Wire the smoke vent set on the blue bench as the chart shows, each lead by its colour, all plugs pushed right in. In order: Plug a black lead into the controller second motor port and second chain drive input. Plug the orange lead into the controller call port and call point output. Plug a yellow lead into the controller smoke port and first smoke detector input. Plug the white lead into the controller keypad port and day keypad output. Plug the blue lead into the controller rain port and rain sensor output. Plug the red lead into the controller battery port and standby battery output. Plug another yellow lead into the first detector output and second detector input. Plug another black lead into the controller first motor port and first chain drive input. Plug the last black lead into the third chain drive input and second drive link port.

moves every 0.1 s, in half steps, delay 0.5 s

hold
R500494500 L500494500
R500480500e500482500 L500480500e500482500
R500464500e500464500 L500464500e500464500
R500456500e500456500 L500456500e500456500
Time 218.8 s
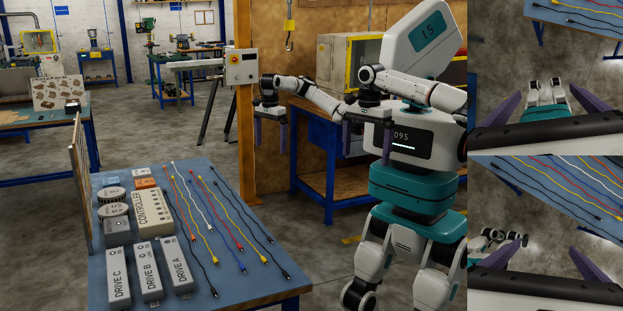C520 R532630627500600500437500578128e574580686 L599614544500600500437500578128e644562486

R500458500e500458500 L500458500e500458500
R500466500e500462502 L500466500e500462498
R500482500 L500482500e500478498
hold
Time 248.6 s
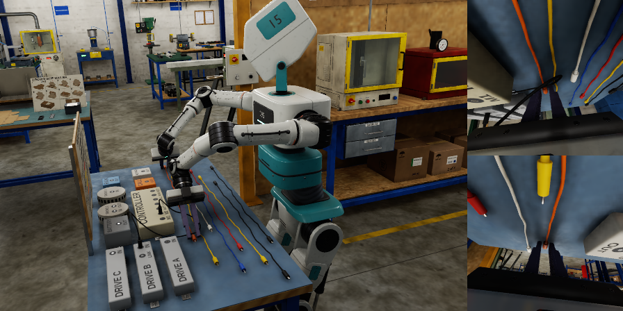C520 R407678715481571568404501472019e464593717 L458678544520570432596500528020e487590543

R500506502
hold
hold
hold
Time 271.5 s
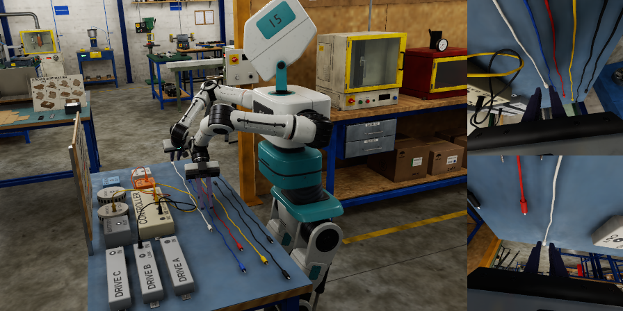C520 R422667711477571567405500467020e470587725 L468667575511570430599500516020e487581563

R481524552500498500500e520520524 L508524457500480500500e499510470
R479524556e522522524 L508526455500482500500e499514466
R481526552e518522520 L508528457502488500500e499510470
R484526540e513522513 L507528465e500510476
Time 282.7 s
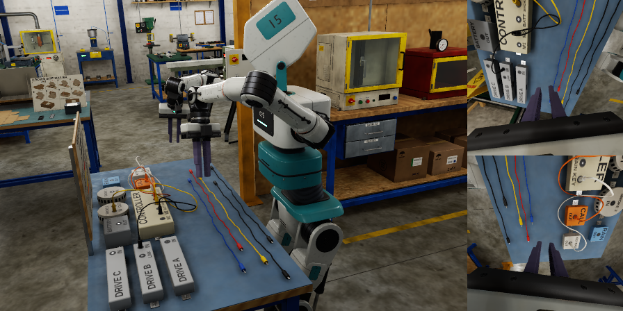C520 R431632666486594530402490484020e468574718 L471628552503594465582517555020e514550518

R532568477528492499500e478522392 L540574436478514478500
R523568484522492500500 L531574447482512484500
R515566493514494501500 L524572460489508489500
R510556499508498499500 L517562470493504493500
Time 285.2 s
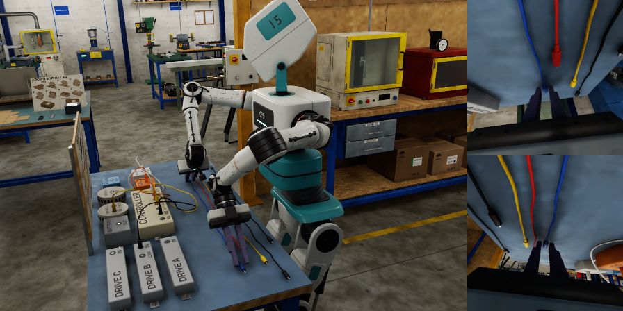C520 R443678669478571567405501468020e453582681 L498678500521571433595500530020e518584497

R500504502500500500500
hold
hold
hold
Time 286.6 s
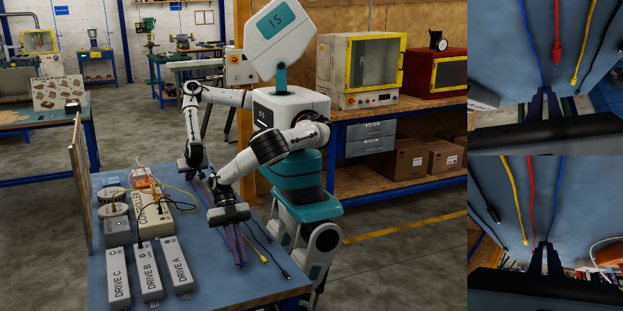C520 R442675669477571567405500468011e453580682 L497674500521571433595500530011e519584496

R446432501465522509500 L448430567525482526500e509462509
R442440500465520509500 L445436574525482526500e501468512
R440448500467520509500 L441444578525484526500e491476515
R436454498467520509500 L437452580525484526500e486480517
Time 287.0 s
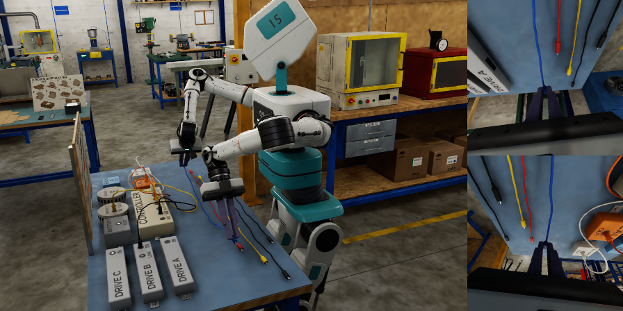C520 R436657670479578559403494475011e458569693 L492656509518579441593506536011e523575495

R433460496467520509500 L436458582525484526500e482482522
R431468497465520511500 L432462587525484526500e478486524
R429472497465520511500 L430468589525484526500e474490525
R428478499467520509500 L430474589525484526500e472492525
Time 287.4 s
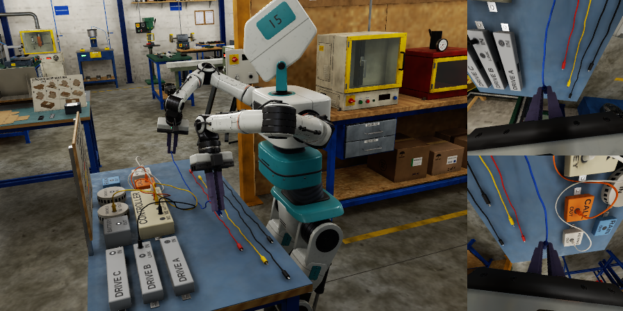C520 R424642670481590539402482494011e466564709 L480641524508591459585515550011e525567497

R427486497467520509500 L428482591525484526500e470496527
R427492495467520511500 L428488591527484528500e470502527
R427496495465520511500 L428494591527484528500e470504527
R427502493465520511500 L426498591525484528500e469506529
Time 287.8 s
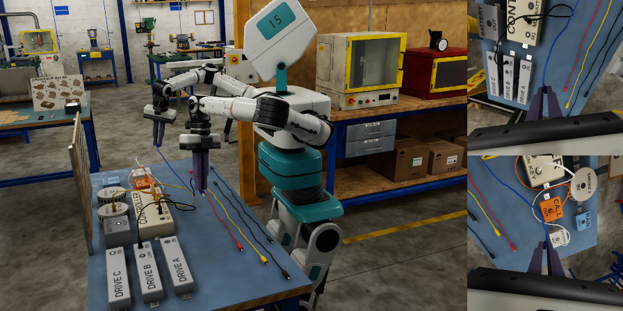C520 R409634669479596517404477515011e470566716 L466631543494597477575520563011e520563502

R427510493465520511500 L426506591525484528500e467512529
R427516493463520510500 L426512591527484530500e467518529
R429524493461522512500 L428520589529482531500e468522527
R431534493461524512500 L430530587529482531500e467528529
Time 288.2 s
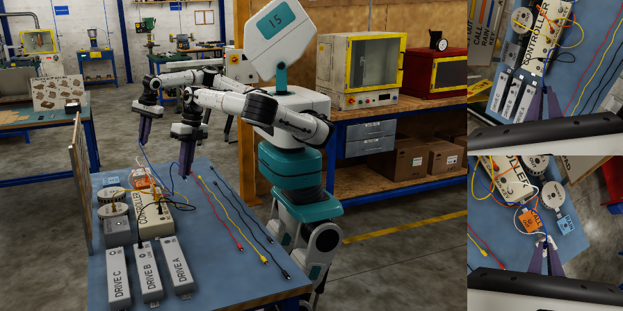C520 R393631669474596496409477536011e470569718 L450627564477597493562520576011e514561509

R435544492459524512500 L434542583529480531500
R439552492459522512500 L437552574529480531500
R447562495467520509500 L448560565525486526500
R457568494476514506500 L459566554516492519500
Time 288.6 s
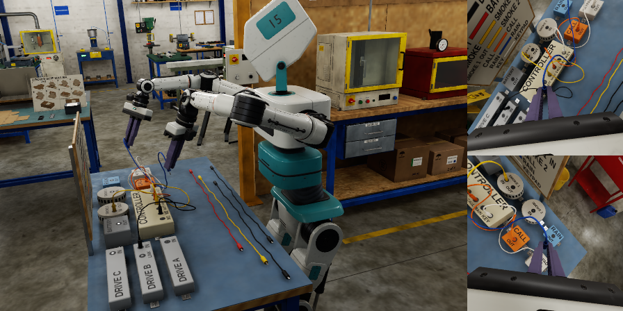C520 R376633667465590474418483555011e468575718 L434629584458590507547515587011e506563516

R471568495486508505500e489540487 L471568537509496511500
R482566498e490528483 L480566522503498506500
R490554497e490526483 L489554509
R496544498 L496544504
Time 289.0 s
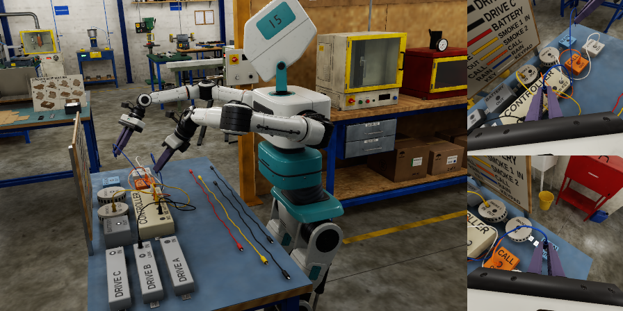C520 R362643666452576457430496572011e466585719 L420638602438576518531504595011e498571524

R500528498 L500530502
R500516498 L500518502e498508502
R500508500 L500508500e500500500
Le500500500
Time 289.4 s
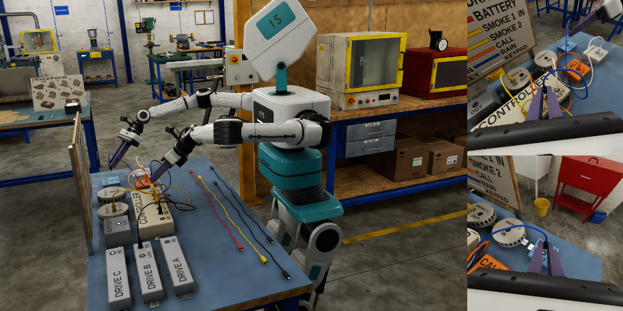C520 R356658666447571453434501575011e464595716 L414652610432571520528501596011e492583531

hold
hold
hold
R502506500 L502510500
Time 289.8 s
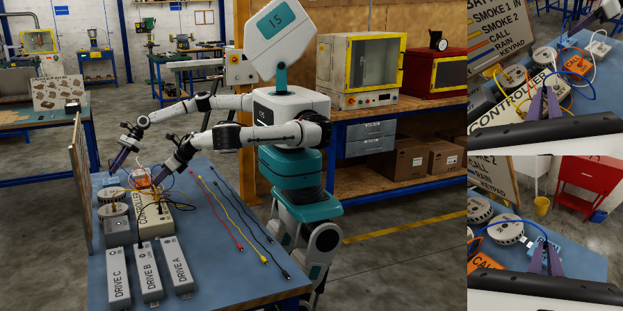C520 R356663665447571453434500575011e463598714 L414658610432570520528501596011e491588532

R502512500 L504516500
R500512500 L502516500
R500510500 L500512500
R500512500 L500512500
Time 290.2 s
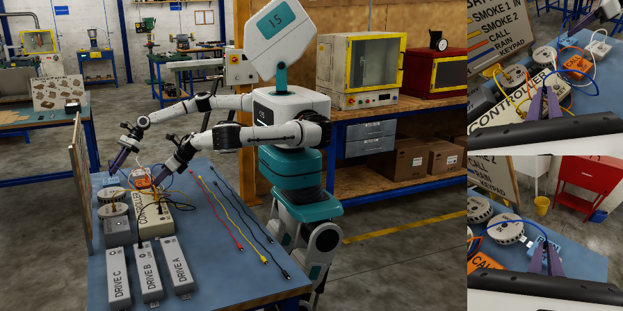C520 R356664665447571453434500575011e463598714 L414658610432571520528501596011e491588532

R500512500 L500512500
R502514502 L502516500
R502516502 L502516498
hold
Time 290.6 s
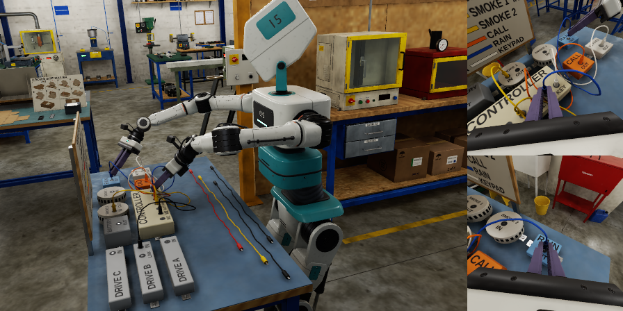C520 R356666665447571453434500575011e463599714 L414661610432571519528501596011e491589532

hold
hold
hold
R504518502 L504518498e498500504
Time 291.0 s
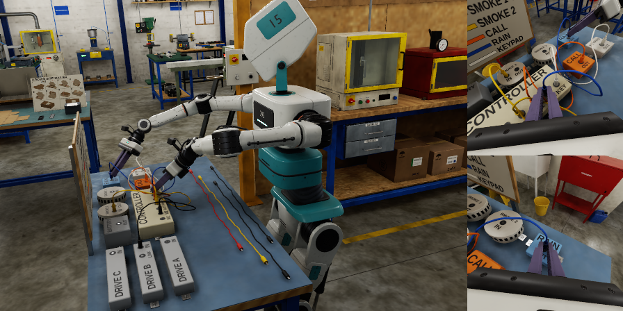C520 R356667666446570453434500575011e463601714 L414662610431570520528501596011e490591532

R504528502 L504528498
R504534504 L506534497500500496500
R504538504 L506538497
R504538502 L504536498
R502528502 L502528498
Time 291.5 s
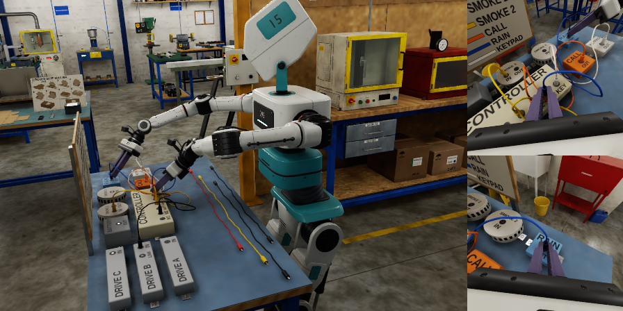C520 R356668666446570453434500575011e463601714 L414663610431570520529501596011e491592532

R502516500 L500518498
R502506500 L500506500
R502502500 L500504500
hold
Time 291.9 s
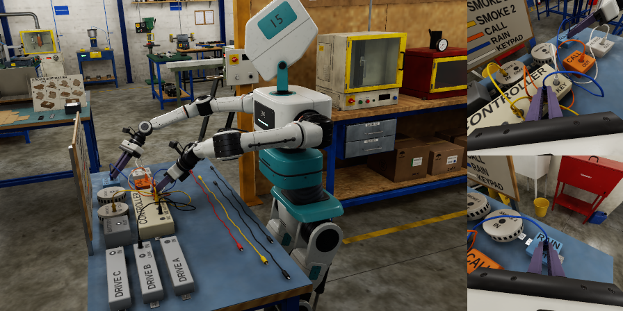C520 R356670666445569452434500576011e463603714 L414665610429568521529501596011e491593532

hold
R502502502500498498510 L502504498500500498510
R502502502500500498509 L502504498500500498509
R502502500502500498500
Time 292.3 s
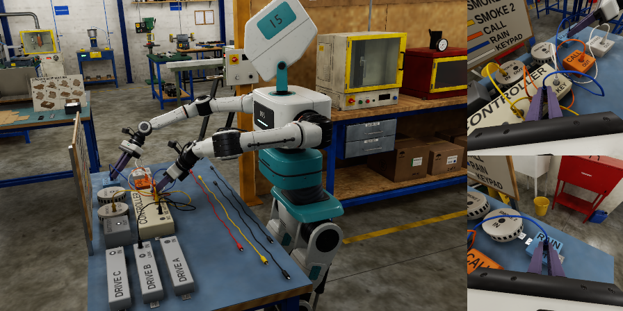C520 R356670665446570453434500575011e463603714 L414665610431570520529500596011e490593532

hold
hold
hold
R502496504 L502496498
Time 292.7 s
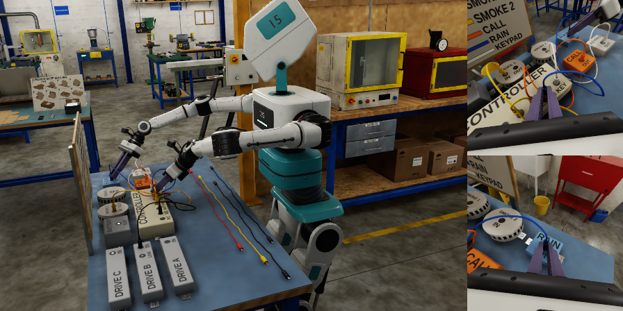C520 R356670665447570453434500575011e463603713 L414665610432570520529500596011e490592532

R507486507 L510488497
R517470514 L522470494
R530450521502500500500e524462542 L535450489e512460479
R538432522508494497500e526448544 L542432482493504495500
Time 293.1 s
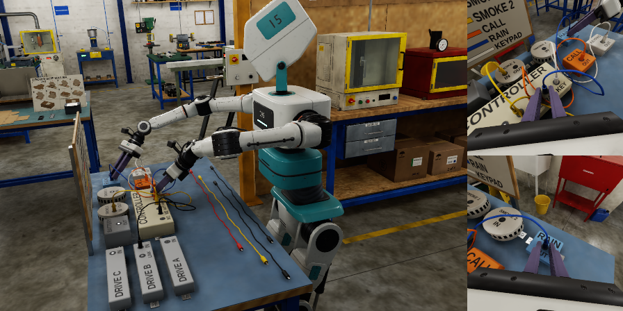C520 R356670666447571453434500575020e462602713 L415665610432571520529500596020e490592532

R546420522520488494500e523444530 L548422477485510485500
R552420519529482491500e518440518 L550420473478514476500
R556420517537478488500 L553420469473518470500
R562422514543476486500 L555422465471520469500
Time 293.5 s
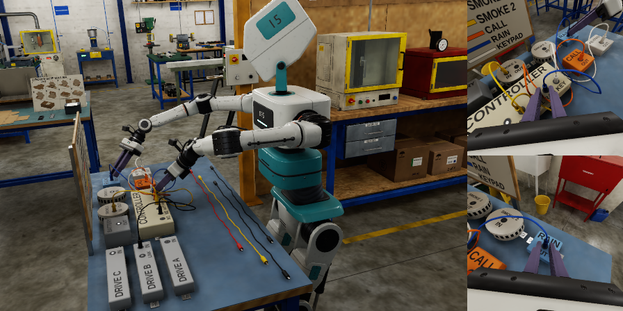C520 R358667667447571453434500575020e464600717 L417662609432571520529500596020e491590530

R568428514545476486500 L558430460469520467500
R573436511543476488500 L562438456469520465500
R579444509543476486500 L568446453471522465500
R585454506543476486500e505454487 L569458447471522467500
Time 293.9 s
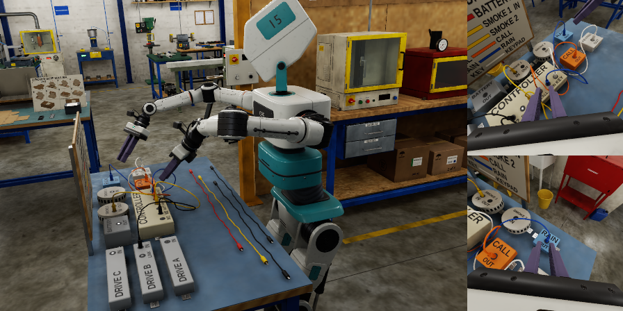C520 R368650672453578459428493569020e470588724 L427646604440578516535507594020e496573526

R589466504543476486500e507456487 L571470441469520467500
R593480503545476486500e505464487 L572482437469520467500
R597494505545476486500e503472488 L574498435469520467500
R599508503543476486500e501478488 L576514430469520467500
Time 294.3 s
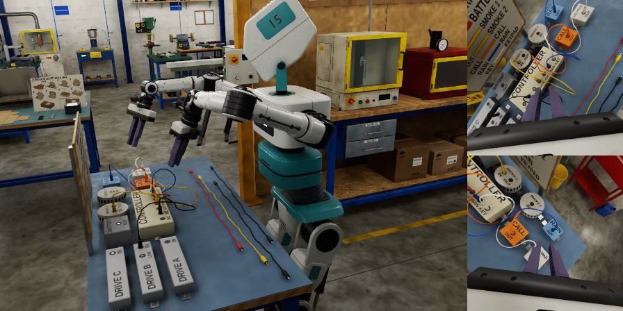C520 R383634675466592480416480551020e472577724 L440630595462592504551517584020e501561526

R599522503543476486500e494482480 L576528429469520467500
R595536503543476486500 L572540429469520467500e498506496
R589546504541478486500 L568552431469520469500e501494506
R581558504539480486500 L564562438471518471500e495502509
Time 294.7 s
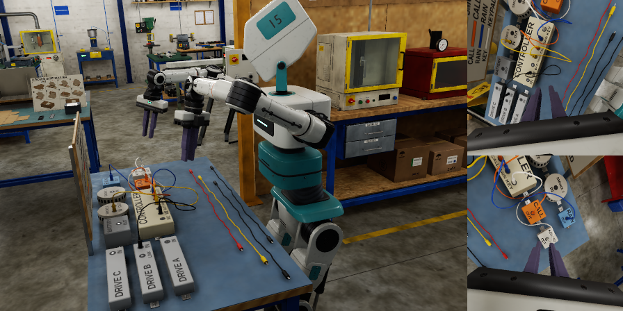C520 R402626676476597506407476528020e473568722 L455623582484598487568520570020e504556527

R573564505539480486500 L559568442473518472500e483522508
R563570508537480486500 L549574445475516472500e473536511
R553576509533482489500 L543580450475516474500
R541578510527484489500 L536580458480514478500
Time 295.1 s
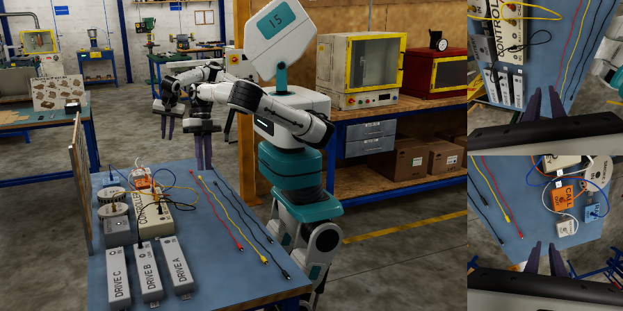C520 R423630676481593533402479503020e473564719 L471628567504594465582517554020e505556525

R529576511521488492500 L529576465484510483500
R519568510514492495500 L519568472491506489500
R511556509506496497500 L512558481495504494500
R505540508 L507542487
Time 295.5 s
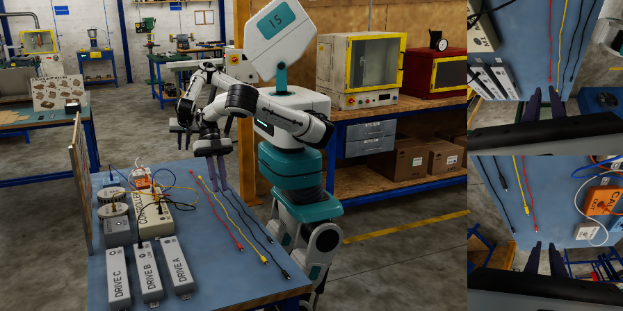C520 R439644678482581556402490483020e466564709 L484643553516582445592508539020e502560527

R501526506500500500500 L503526494e496510502
R498514504 L502514498
L500506500
hold
